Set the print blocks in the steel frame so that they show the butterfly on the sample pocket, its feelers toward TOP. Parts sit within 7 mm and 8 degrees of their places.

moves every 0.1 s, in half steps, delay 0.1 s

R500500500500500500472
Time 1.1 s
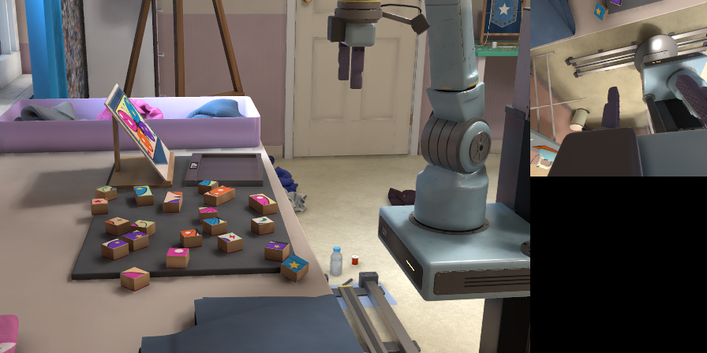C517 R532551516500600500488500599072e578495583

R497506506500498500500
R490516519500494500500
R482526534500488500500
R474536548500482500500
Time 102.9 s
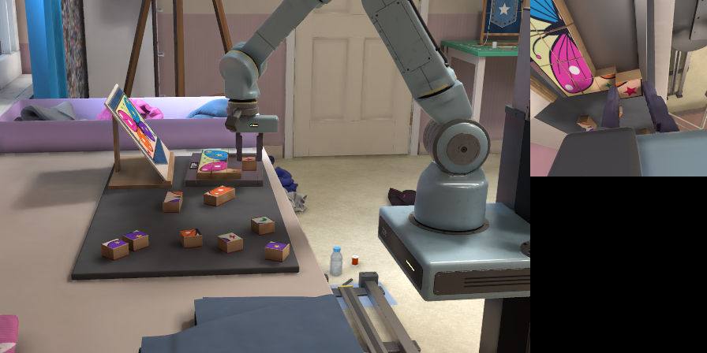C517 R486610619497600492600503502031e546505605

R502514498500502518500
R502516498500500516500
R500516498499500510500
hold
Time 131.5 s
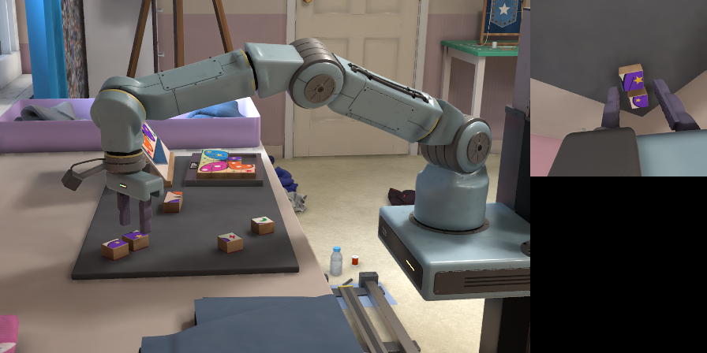C517 R440613531500600500574500433044e517551554

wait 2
R500514500
R500528498500502500500
R501524496
R502508498500500500485
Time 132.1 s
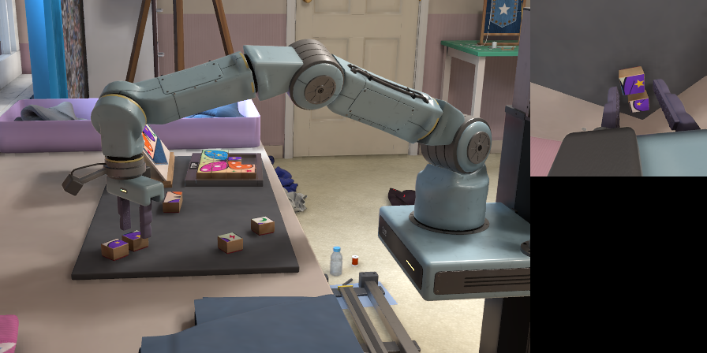C517 R440617531500600500573500432044e517553553

R502500500
R502500500
hold
R500500498500500500495
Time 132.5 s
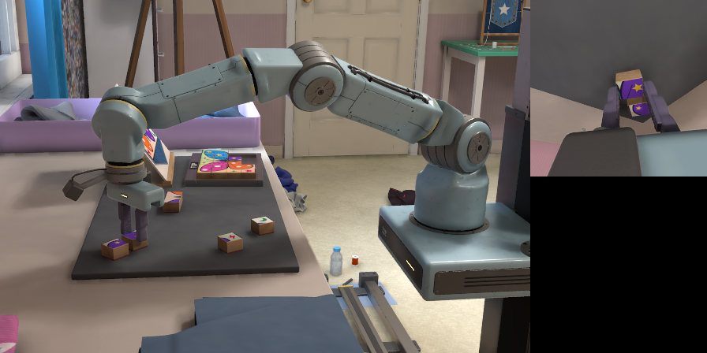C517 R440617530500600500573500432031e517552553

R500500500
hold
hold
R500478500
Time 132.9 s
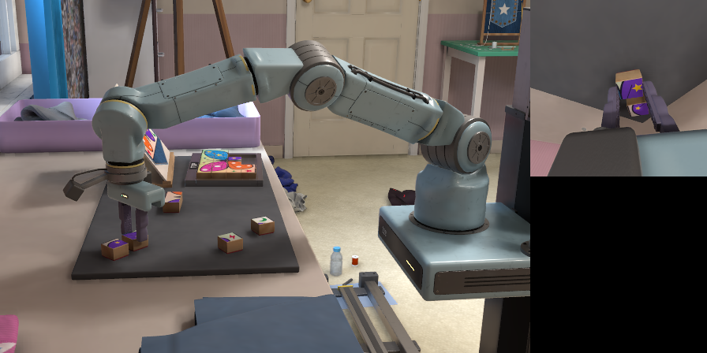C517 R440617530500600500573500432031e517552553

R500456504
R507446521500496500500
R514454545500492500500
R523466574500488500500
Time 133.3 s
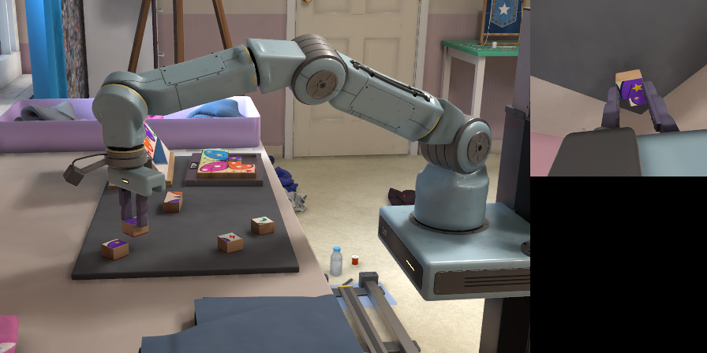C517 R441609533500600500575500434031e520545556

R530480595500484500500
R534488613500480498500
R537490620500478498500
R537494622500478500500
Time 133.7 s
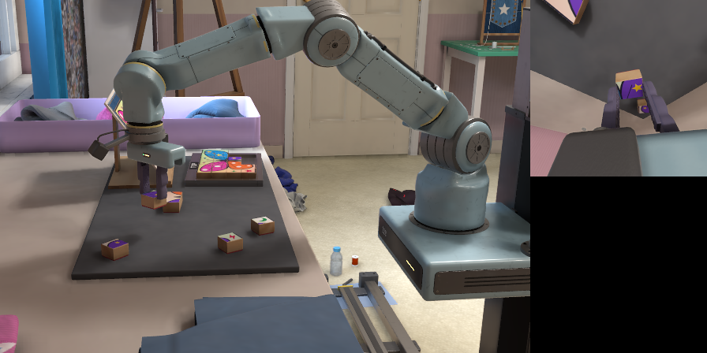C517 R448604555500600500583500444031e526529566

R537494622502478500500
R537496622502478498500
R537498620500478498500e519460570
R538500624500478500500
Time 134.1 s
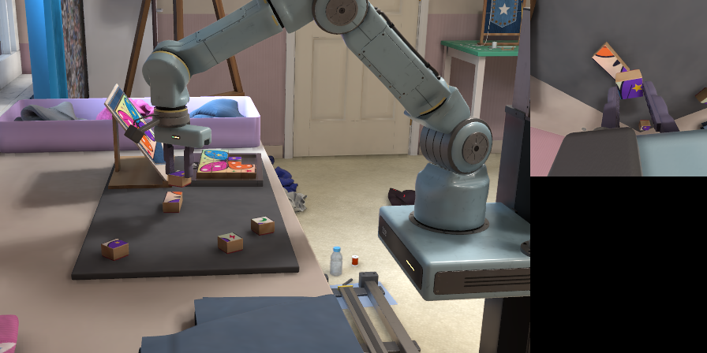C517 R456604581500600500591500459031e531519580

R537500620500478500500
R537502620500478500500
R537504620500478500500
R537506622502478500500
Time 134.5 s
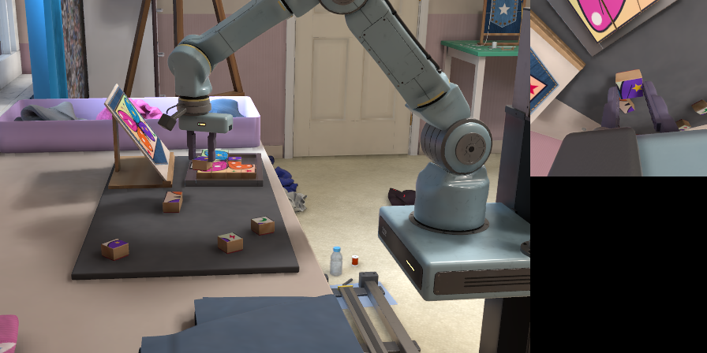C517 R464604607500600499597500475031e534513594

R537506622502478498500
R537508622500478498500
R535510617500480500500
R533510607500482500500
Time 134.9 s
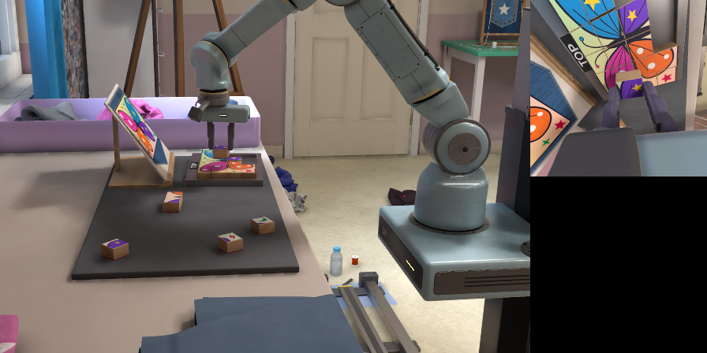C517 R472606634500600499600500491031e536512608

R529510589500484500500
R520514562500488500500
R511514537502494500500
R504510516502498500500
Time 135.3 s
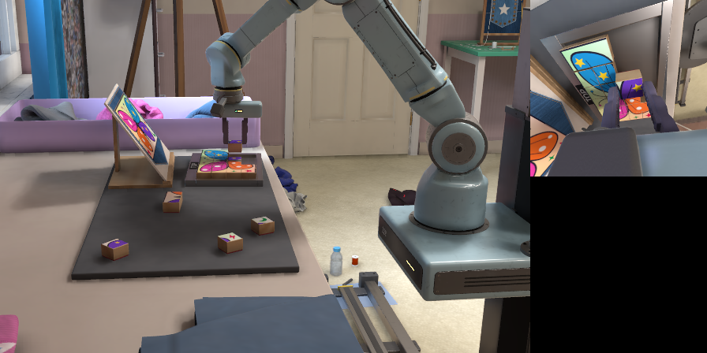C517 R478608650500600499600500502031e536513616

R501506506
hold
hold
hold
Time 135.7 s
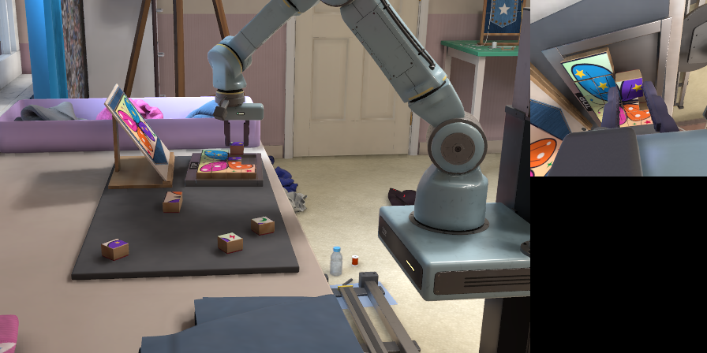C517 R478609652500600500600500502031e536513616

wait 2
R501506496501500506500
R501514494499500512500
R501516496500500518500
R500516498500500520500
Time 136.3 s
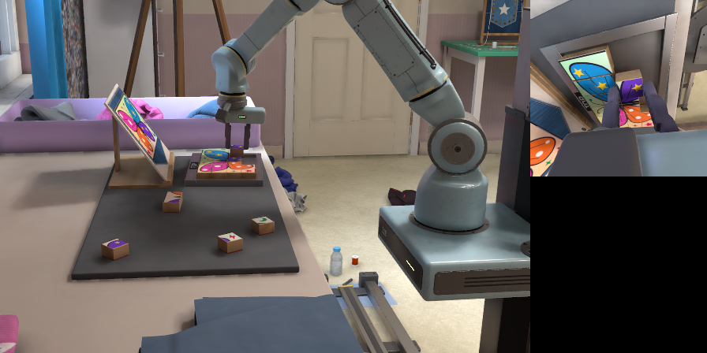C517 R478612651492600500600508502031e538512617

R498514496500500516500
R496514499499500510500
R498508498
hold
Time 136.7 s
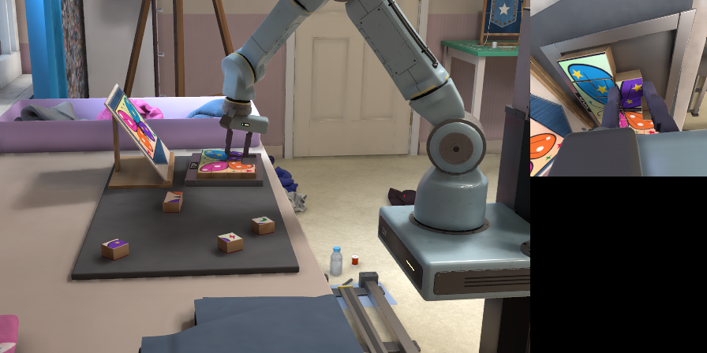C517 R478614650484599500599516502031e539511619

hold
R496500500500500500510
R494500501500500500505
R496500499
hold
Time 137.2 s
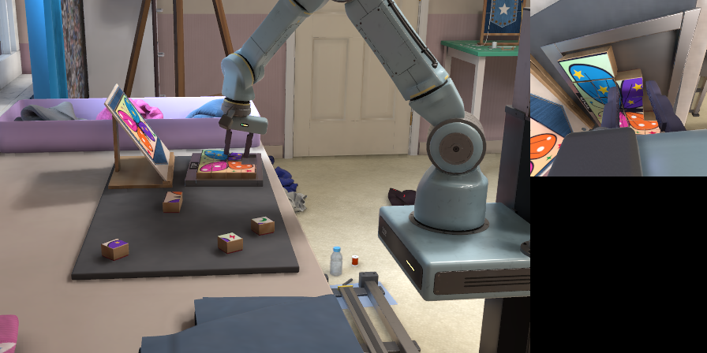C517 R477614650484599500599516502036e538511618

R500500500
hold
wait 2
R500484500
R498468496500500500508
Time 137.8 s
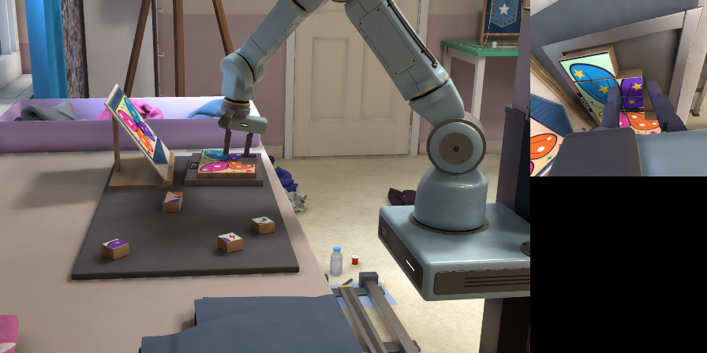C517 R477614650484599500599516502036e539511618

R499462478500496500500
R502466451500494498500
R504474421500490496500
R504484399500488496500
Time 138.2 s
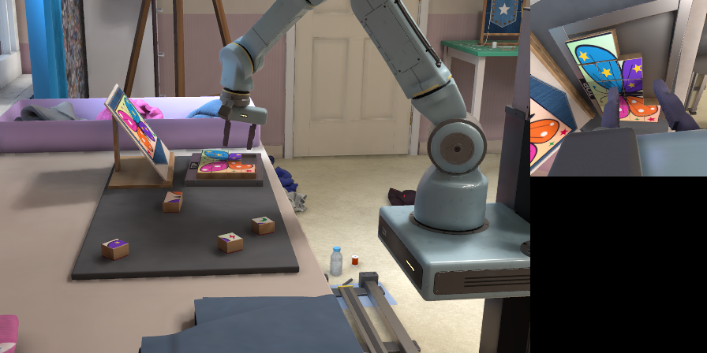C517 R477606643485599499599515505044e543507612

R501490381501486496500
R502494373501484496500
R502496373500484496500
R503500375500484496500
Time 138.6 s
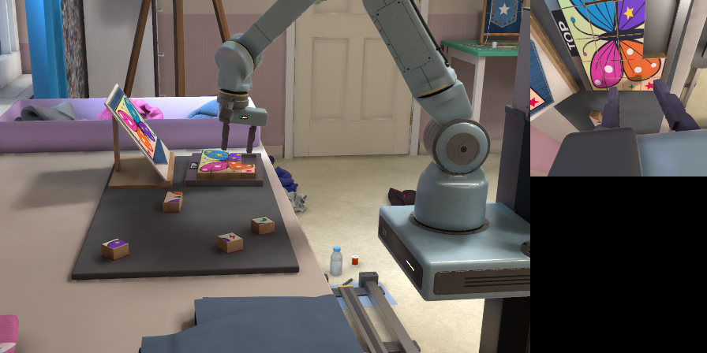C517 R478605618488599498598512516044e547505601

R502502373501484494500
R503504375501484494500
R502504373500484496500
R504506372500484496500e495510456
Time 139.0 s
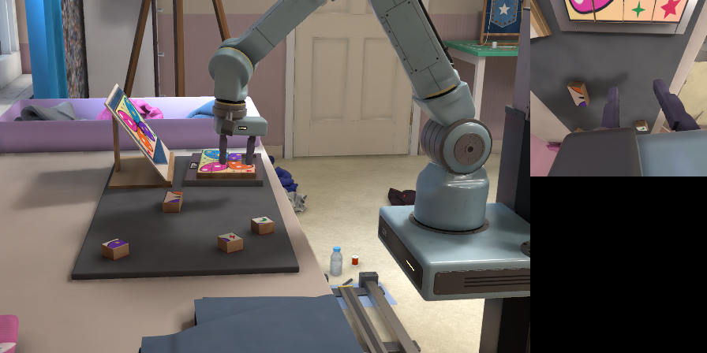C517 R478605590492600498596508528044e547505589

R504508372501484496500e492514453
R503510375501484496500e488518449
R504512371501484496500
R503512375501484496500
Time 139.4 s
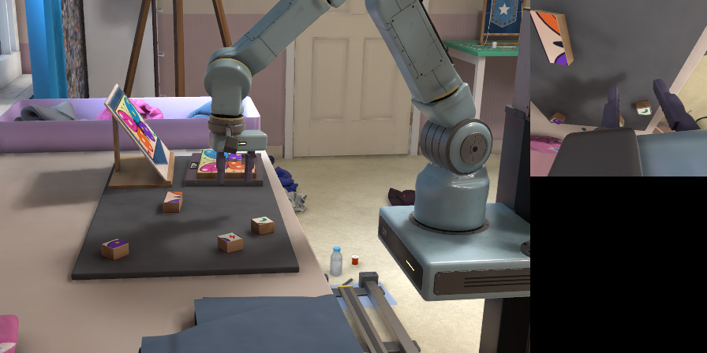C517 R479607563495600498592505539044e545509578

R502512373501484496500
R503514377501486496500
R504514387501486496500
R503514407502488498500
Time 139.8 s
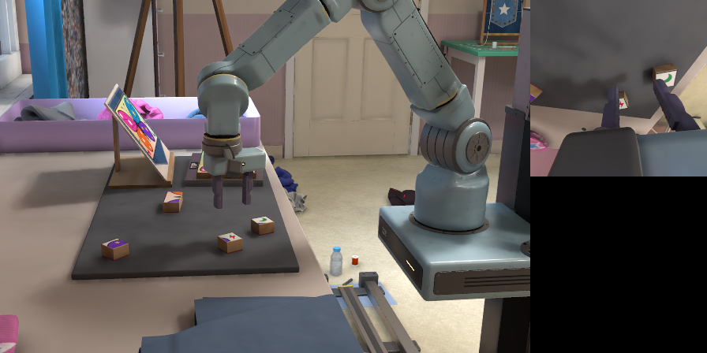C517 R479610536499600500587501549044e541516565

R500514437500492500500
R501516462500494500500
R500512486
R500506496
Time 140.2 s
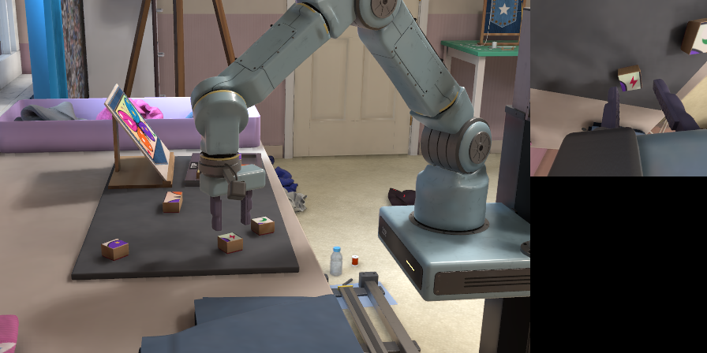C517 R480613524500600500584500554044e540520559

R500502500
hold
hold
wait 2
R502514500500498498500
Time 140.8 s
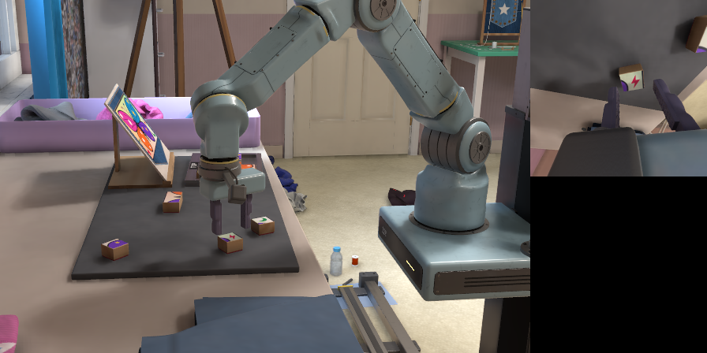C517 R480613523500600500584500554044e540520559

R504528501
R504524501500498500500
R502508502500498502485
R502500500
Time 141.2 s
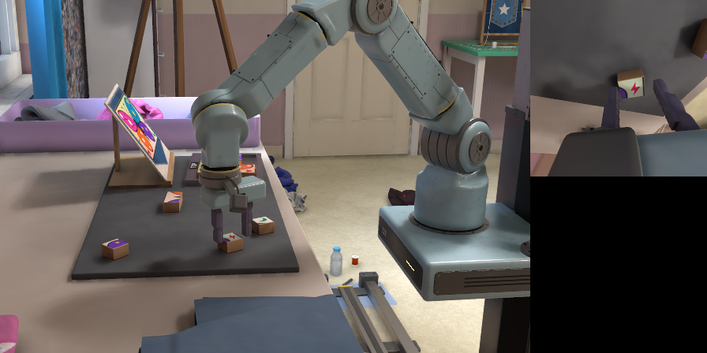C517 R480617524500600500583500555044e539522559

R502500502
hold
R500500500500500500495
hold
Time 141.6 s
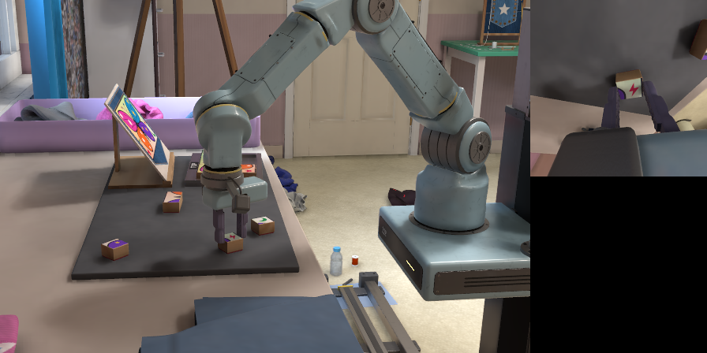C517 R481617524500600500583500556031e539521559

hold
R500476500
R500454504
R501448524500496500500
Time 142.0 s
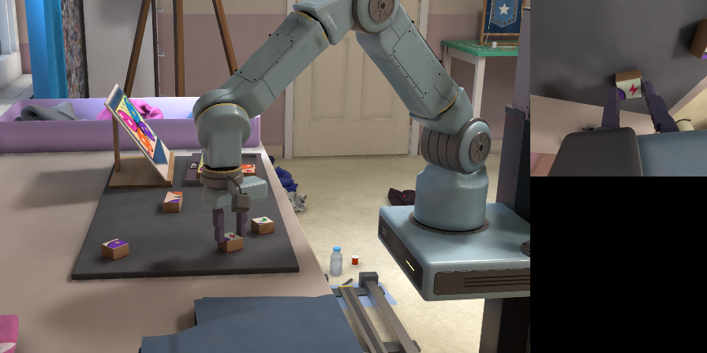C517 R481614524500600500583500556031e541519560

R500456548500490500500
R500466581500482500500
R501478607500476498500
R499488621500474498500
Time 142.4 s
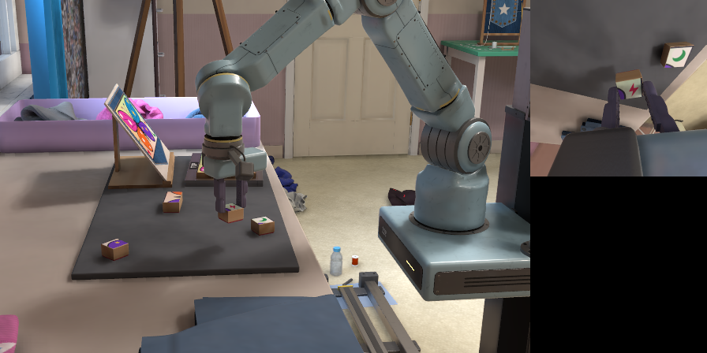C517 R481605537500600500577500564031e544512571

R500492627500472500500
R500494631500472500500
R502494633500472500500
R500496633502472500500
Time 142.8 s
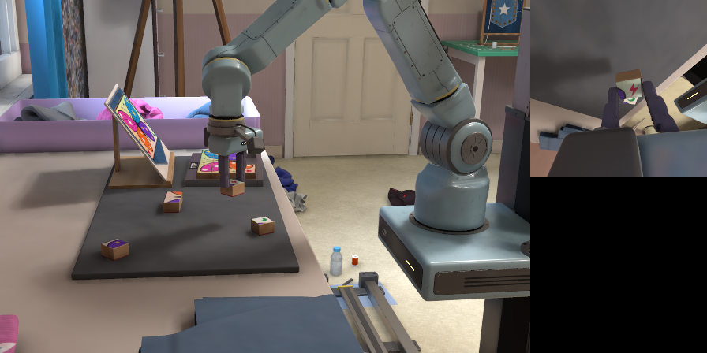C517 R481604564500600499562500578031e546507586

R500498633502472500500
R500500629502472500500
R502500631500470500500
R502502631500470500500
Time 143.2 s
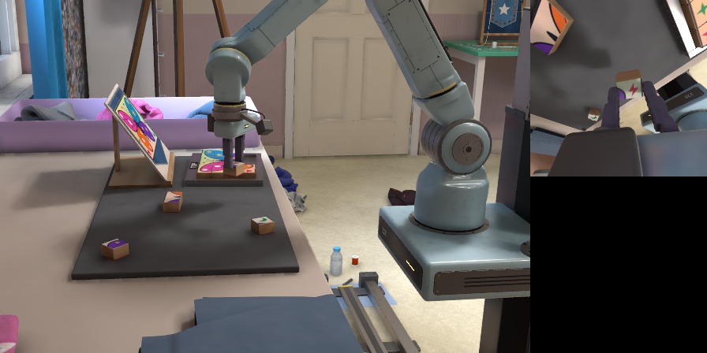C517 R481603593500600500544500590031e547504599

R500504631500472500500
R500506633502472500500
R500508631502472500500
R502508629500472500500
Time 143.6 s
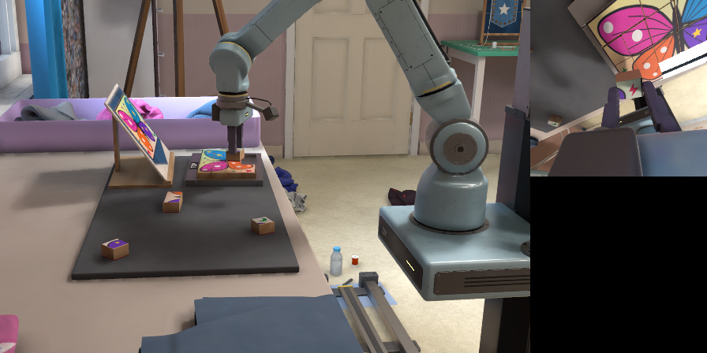C517 R482604622500600500524500597031e546506612

R502508629500472500500
R500510617500474500500
R500512599500478502500
R500514566500484502500
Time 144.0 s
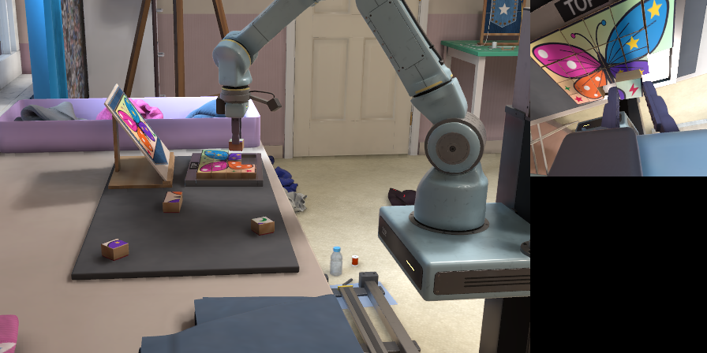C517 R482606648500600499504501600031e544509625

R501512538502492500500
R500510516502496500500
R500506504
R500502500
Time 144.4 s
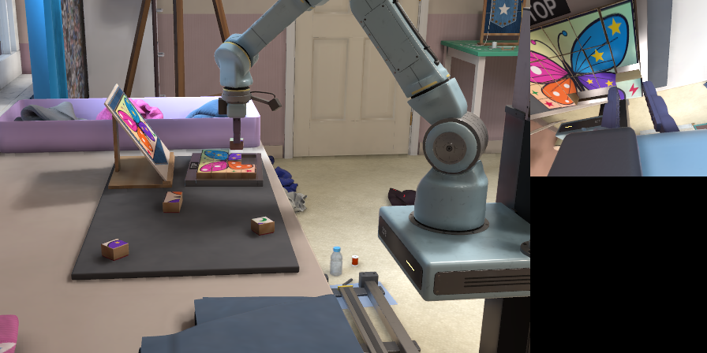C517 R482609656500600500498500600031e543511628

hold
R500500500
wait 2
R502508500496500499500
R502516502490500499500
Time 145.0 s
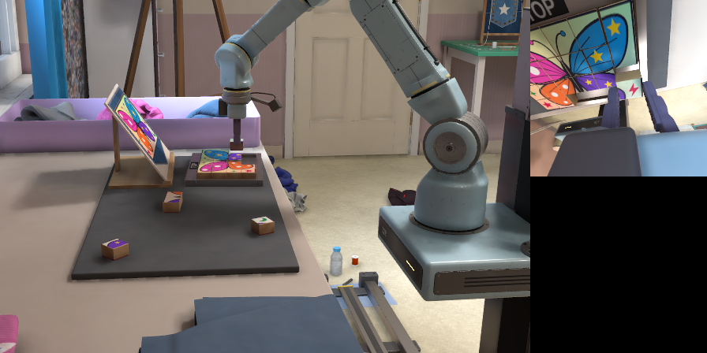C517 R482609655500600500498500600031e542511629

R499518504484500500500
R497516504480500500500
R496516502484500500500
R496516500490500499500
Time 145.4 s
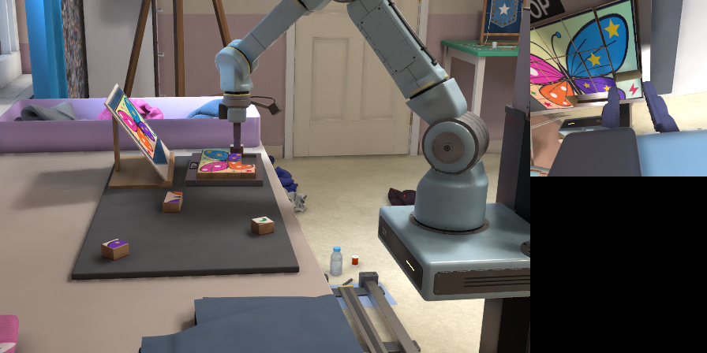C517 R482613656500599488498512599031e541515635

hold
hold
R500500500
hold
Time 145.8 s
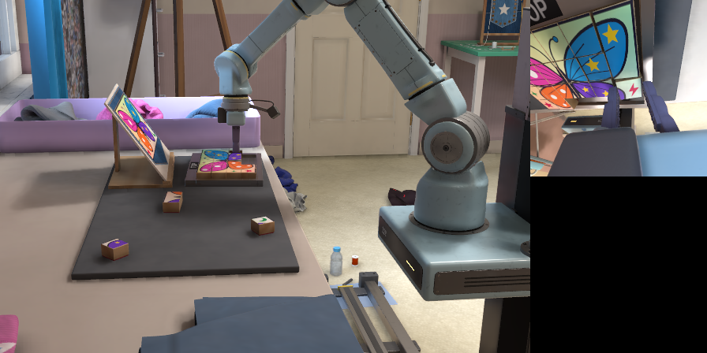C517 R481614656501599485498515599031e540516636

R500500500500500500510
R500500498500500500505
R501500494
hold
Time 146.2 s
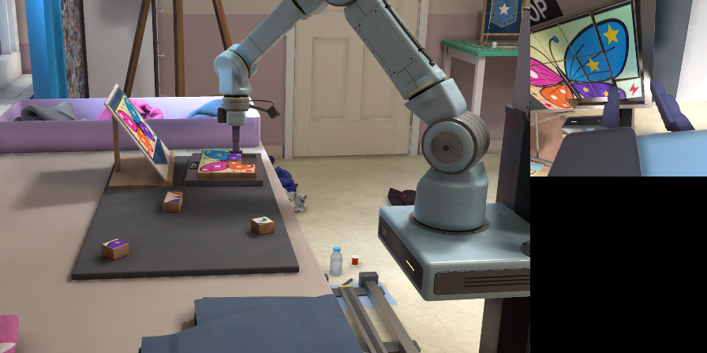C517 R481615656501599485498515599036e540516636

R500498498
hold
hold
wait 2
R500484500
